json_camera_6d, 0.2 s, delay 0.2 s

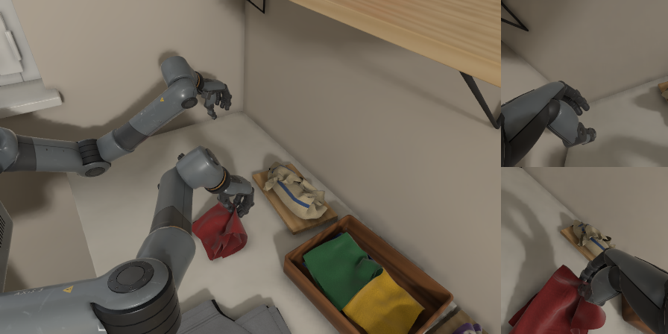R -47 108 909, -7 78 62, 82 -31 49, 0, tips 17 42 121, 24 57 124, 6 58 125, -13 52 121. L -98 -180 1082, 10 65 75, -58 65 -49, 36, tips 17 -20 124, 26 -73 125, 6 -74 124, -15 -74 121. Camera 740, 3 -77 -64
{"right": {"position": [-0.047, 0.108, 0.909], "rotation": [-0.570, -0.542, 0.617, 0.818, -0.308, 0.486], "gripper": 0.000, "thumb": [0.017, 0.042, 0.121], "index": [0.024, 0.057, 0.124], "middle": [0.006, 0.058, 0.125], "ring": [-0.013, 0.052, 0.121]}, "left": {"position": [-0.098, -0.180, 1.082], "rotation": [0.810, 0.388, -0.440, -0.578, 0.655, -0.487], "gripper": 0.036, "thumb": [0.017, -0.020, 0.124], "index": [0.026, -0.073, 0.125], "middle": [0.006, -0.074, 0.124], "ring": [-0.015, -0.074, 0.121]}}

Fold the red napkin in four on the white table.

{"right": {"position": [-0.024, 0.117, 0.938], "rotation": [-0.570, -0.543, 0.616, 0.819, -0.310, 0.483], "gripper": 0.001, "thumb": [0.020, 0.056, 0.115], "index": [0.023, 0.046, 0.120], "middle": [0.006, 0.053, 0.122], "ring": [-0.013, 0.052, 0.121]}, "left": {"position": [-0.098, -0.180, 1.082], "rotation": [0.810, 0.388, -0.440, -0.578, 0.655, -0.487], "gripper": 0.037, "thumb": [0.017, -0.021, 0.124], "index": [0.026, -0.073, 0.125], "middle": [0.006, -0.073, 0.124], "ring": [-0.015, -0.074, 0.121]}}
